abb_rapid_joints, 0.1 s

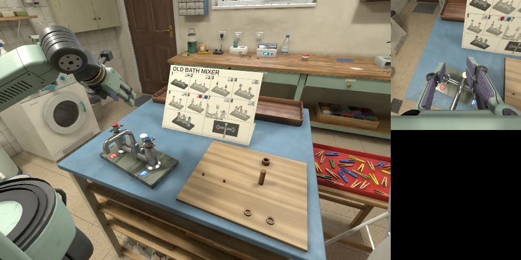R joints -95 98 54 129 95 86 -48, 649 199 257, 66 19 -73, 21 -98 -6, 46. Torso joints 617. Base. Camera 216 -256 508, 76 35 -56, 40 -92 -4
MoveAbsJ [-94.6,98.3,53.8,128.7,95.0,86.2,-47.6], vmax, fine, tool0;
g_MoveTo 45.8;
Set_torso [617.1];
Set_base [0.0,0.0,0.0];

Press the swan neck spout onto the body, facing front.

MoveAbsJ [-92.2,101.7,55.1,128.5,103.0,85.7,-59.4], vmax, fine, tool0;
g_MoveTo 79.8;
Set_base [0.1,0.1,0.0];
